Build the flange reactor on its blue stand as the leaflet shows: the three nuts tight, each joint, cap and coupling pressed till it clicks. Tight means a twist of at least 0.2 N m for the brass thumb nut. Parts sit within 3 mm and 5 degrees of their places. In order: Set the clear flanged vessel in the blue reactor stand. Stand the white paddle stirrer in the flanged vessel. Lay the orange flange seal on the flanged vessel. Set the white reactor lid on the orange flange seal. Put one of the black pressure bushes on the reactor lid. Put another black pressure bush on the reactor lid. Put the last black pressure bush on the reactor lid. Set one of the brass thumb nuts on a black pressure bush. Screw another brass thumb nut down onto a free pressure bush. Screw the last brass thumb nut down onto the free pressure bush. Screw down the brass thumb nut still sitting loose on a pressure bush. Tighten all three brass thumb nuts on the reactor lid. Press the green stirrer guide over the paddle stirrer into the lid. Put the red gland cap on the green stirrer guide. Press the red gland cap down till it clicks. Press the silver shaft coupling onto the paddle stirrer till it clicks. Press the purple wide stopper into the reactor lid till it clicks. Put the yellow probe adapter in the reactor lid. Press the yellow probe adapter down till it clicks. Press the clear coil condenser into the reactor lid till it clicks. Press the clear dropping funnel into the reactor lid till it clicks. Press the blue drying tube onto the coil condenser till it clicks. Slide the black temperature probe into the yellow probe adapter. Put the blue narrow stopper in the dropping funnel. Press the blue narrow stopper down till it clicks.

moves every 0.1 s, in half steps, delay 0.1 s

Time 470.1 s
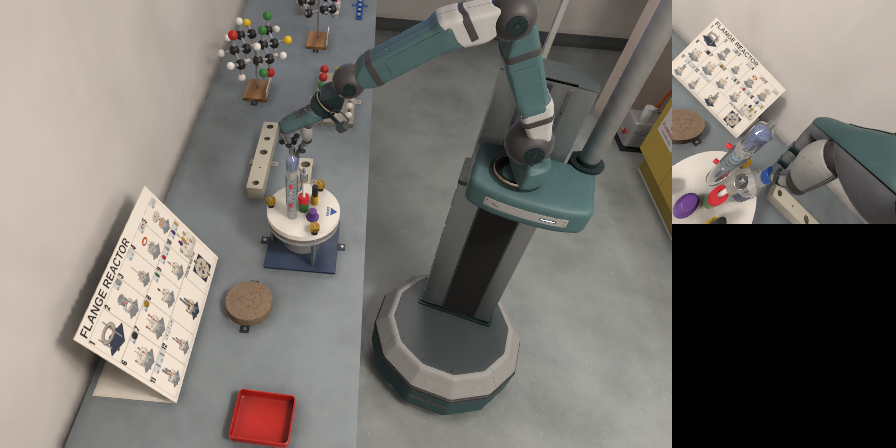C549 R487716499496600501400496502000t514538624i518549625m507544572e595622501

R500516498m500500498
R500518500t501511497i501495498m500500497
R500520500t502518494i502488495m500500497
Rt503520493i503486493m500500497
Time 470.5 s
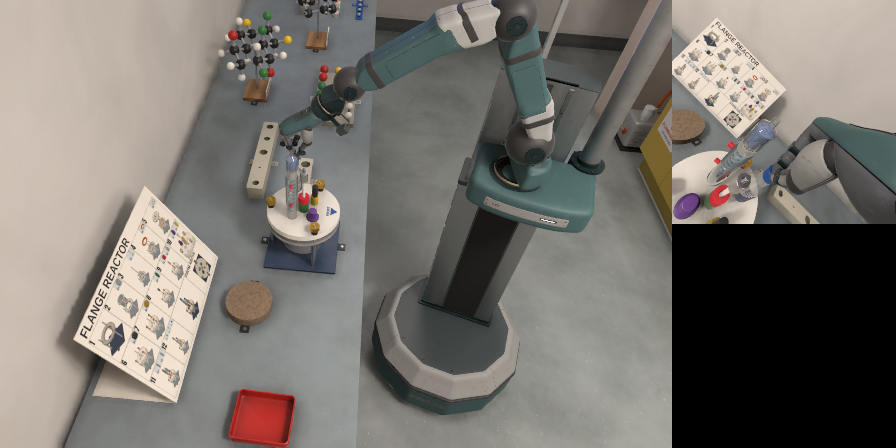C549 R487717499495600500400495502000t514538624i519547624m507544569e595622501

Rt503519493i501488494m500500497
Rt504522492i503483491m500500497
Rm500500497
R502522500m500500497
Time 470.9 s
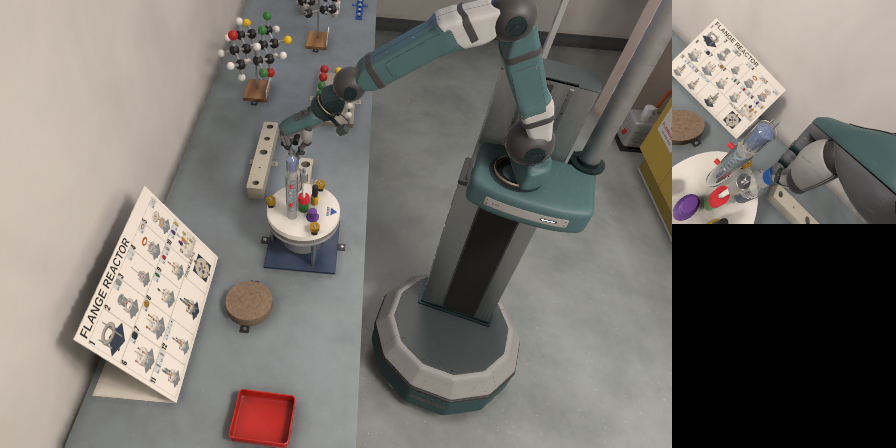C549 R487717499495600500400495502000t512539624i517547624m507544566e595622500

R500526500m500501498
R500528500t505523491i504482491m500501498
R500532498
hold
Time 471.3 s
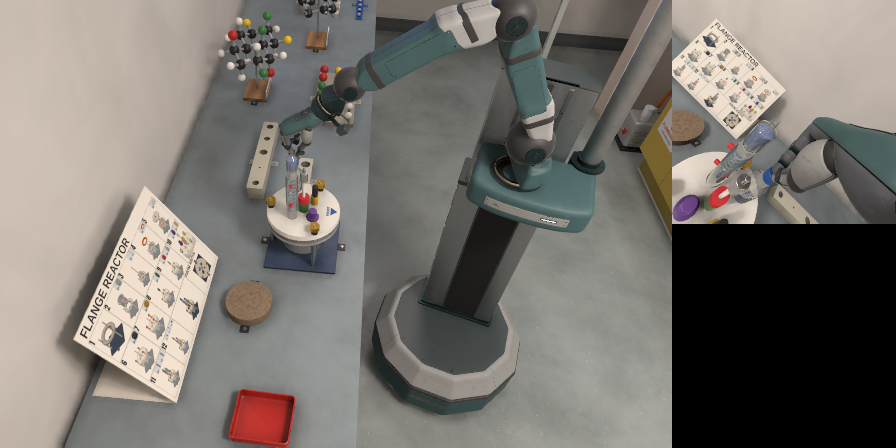C549 R487717499494600500400494502000t512539624i517547624m507545563e595622500

hold
R498522502
R497512504
R495500503
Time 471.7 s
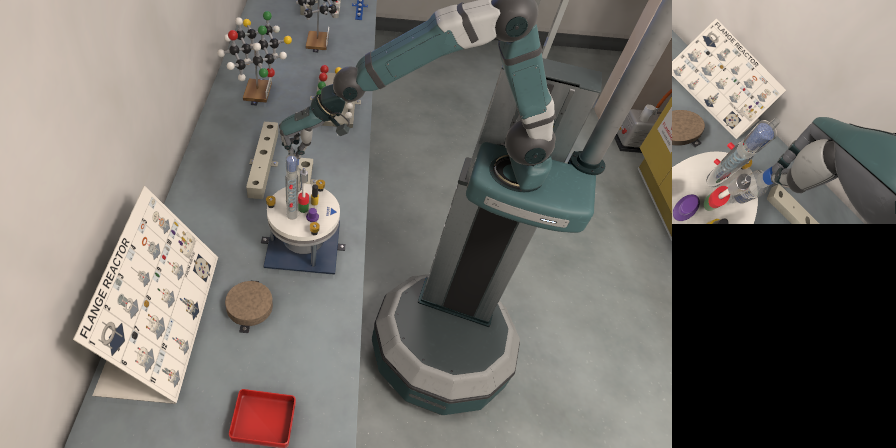C549 R487717499495600500400495502000t512539624i517547624m507545563e595623500

R495492505
R495490505
R497492504t505522492i503485493
Ri503484492
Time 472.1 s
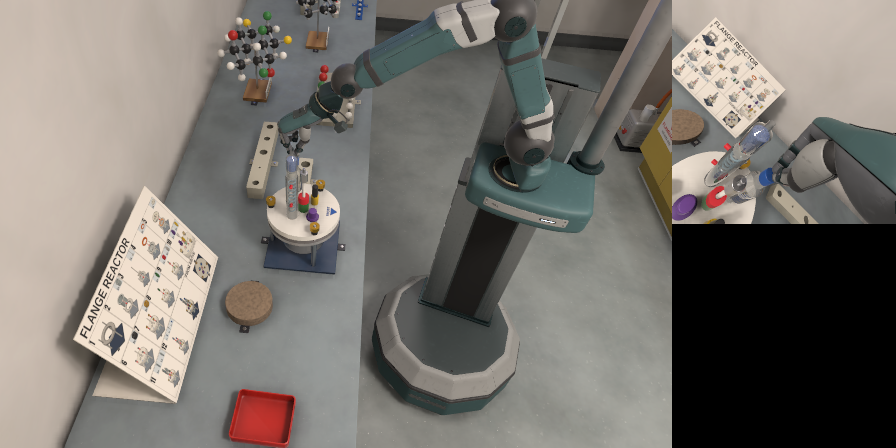C549 R486716500496600501400496502000t511541624i517548624m507545563e595622501

Rt506521492i503483492
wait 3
R500502500t505516494i502485494m500501499
Rt504508497i501493497m500501497
Rt503502499i500499499m500500499
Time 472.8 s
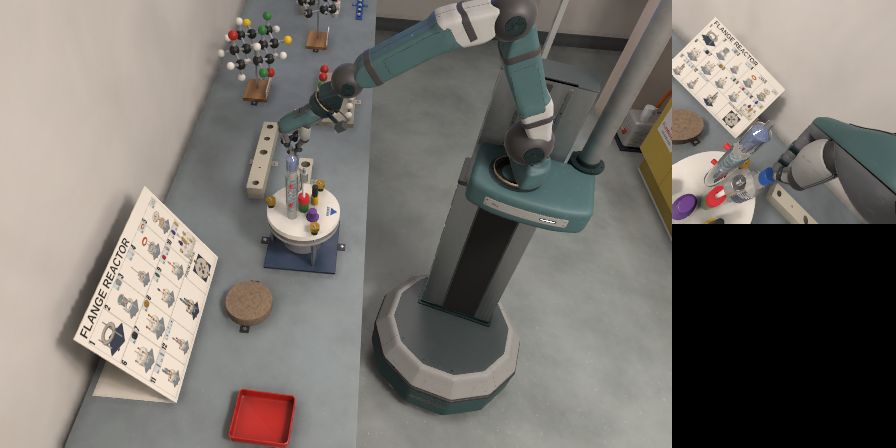C549 R486716500496600501400496502000t511542624i517550625m507546562e595622501

Rt503501499i501500500m500499504
Rt503503499i501498500m500498506
Rt502501499i501500500m500499505
Rt502494500i500507501m500499505
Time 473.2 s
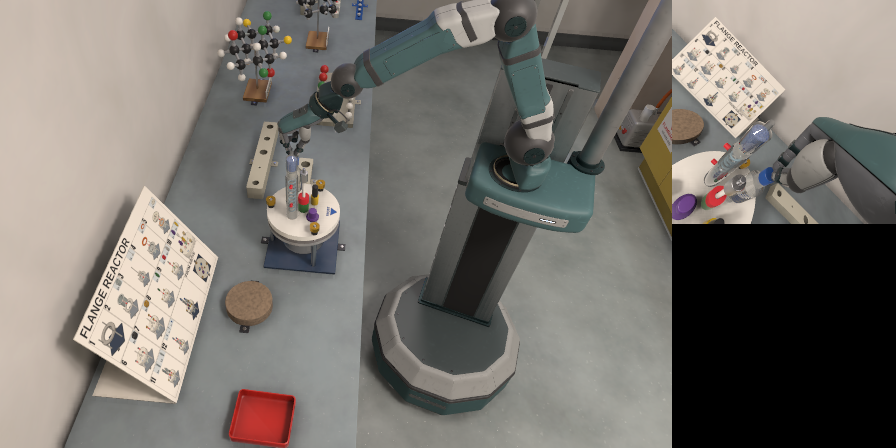C549 R486716500496600501400496502000t513540624i518551625m507544566e595622501

Rt501486500i498517501m500500506
Rt501485500i497523502m500500506
Ri498514499m500500505
hold
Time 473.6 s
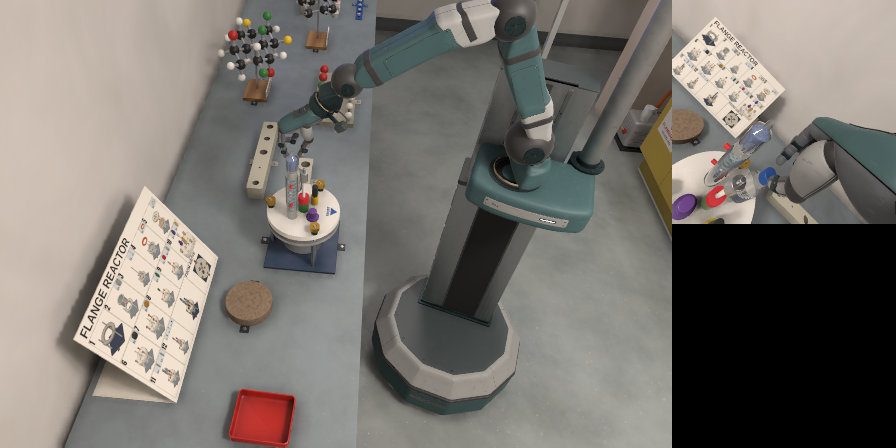C549 R486716500496600501400496502016t514526624i516569627m507543573e595622501

Rt501499500
hold
hold
Ri499499500
Rt500501501
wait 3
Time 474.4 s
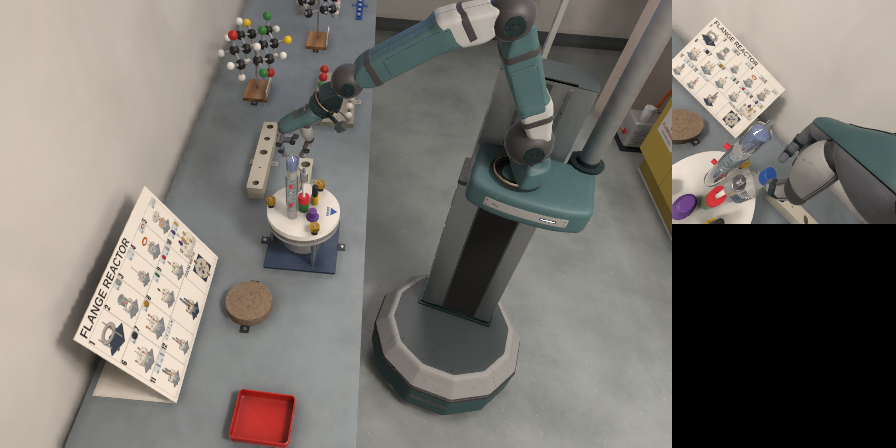C549 R486716500496600501400496502016t515525625i515569626m507543574e595622501

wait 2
R500506500
R500514500
R500522500
R500526500
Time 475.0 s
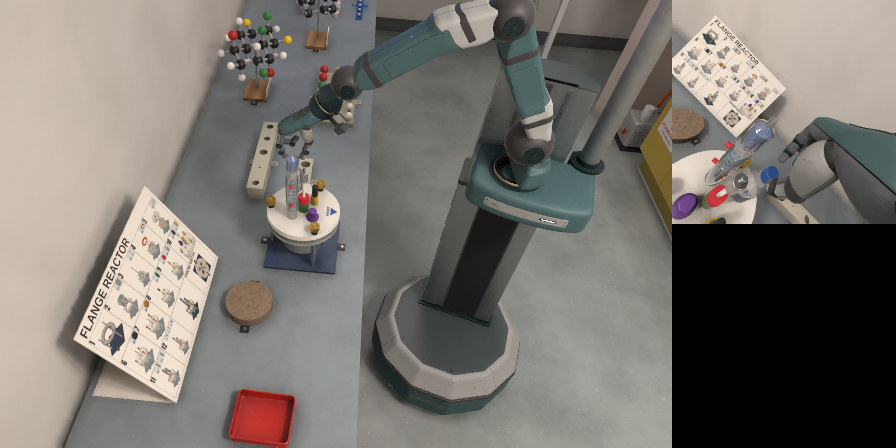C549 R486718500496600501400496502016t515525625i515569626m507543574e594623501

R500522500
R500512500
hold
R502500500
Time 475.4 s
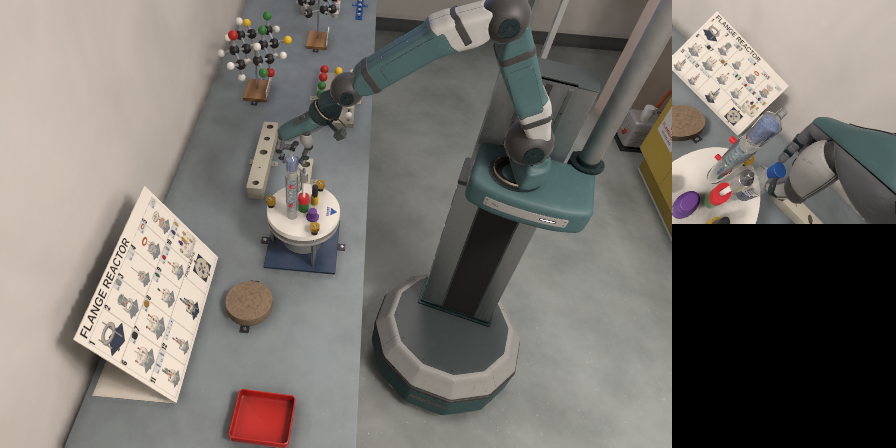C549 R486721500496600501400496502016t515525625i515569626m507543574e592624501

hold
Rt500506500i500493500
hold
Rt500506499i500492499
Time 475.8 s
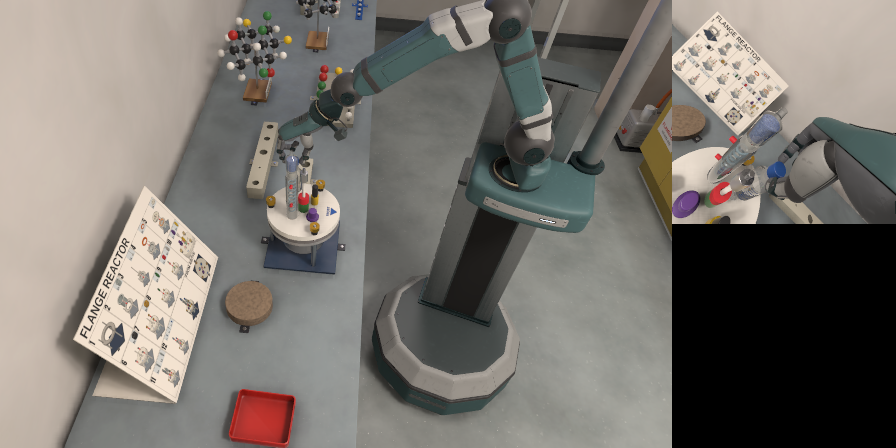C549 R487721500496600501400496502011t515528625i515564626m507543574e593624501

Rt500500499i501492499
Rt500500499
Rt501506499i501497499
R500500500t501512498i501495498m500500497
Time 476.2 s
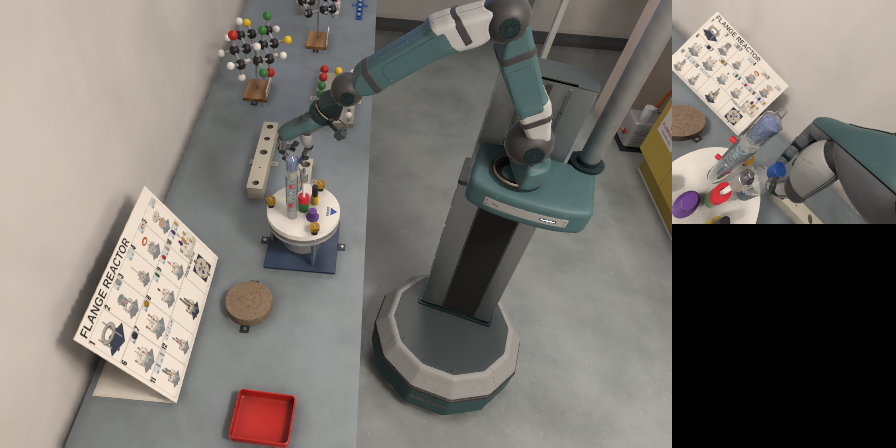C549 R486721500496600501400496502009t515527625i516559626m507543574e593624501

Rt501513498i501494498
Ri501493498m500500497
Rt501510498m500500497
Rm500500497
Rm500500497
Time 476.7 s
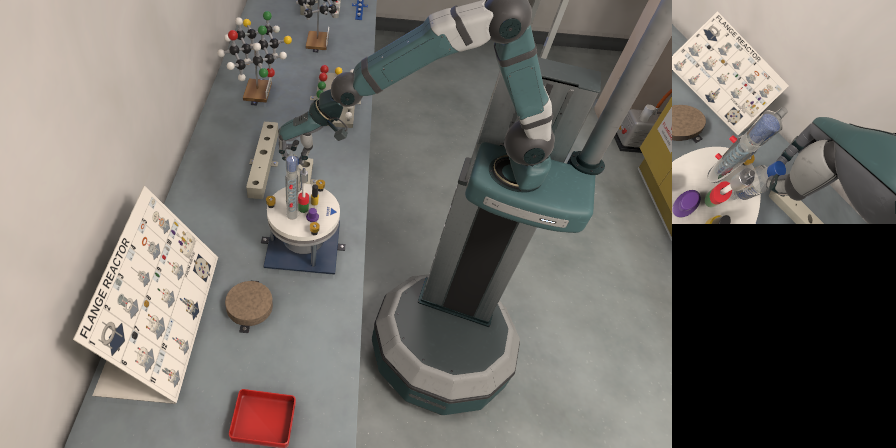C549 R487721500496600501400496502008t515529625i516560626m507544570e593624501

R498496500
R498490500t501510497m500500497
R498488500
hold
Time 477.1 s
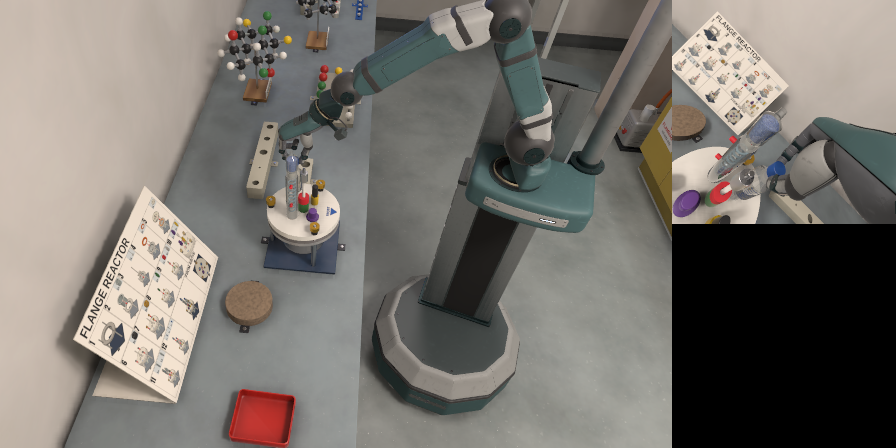C549 R487721500496600501400496502008t515529625i516560626m507544567e593623501

Rm500500497
hold
hold
Rt501505499i501497499
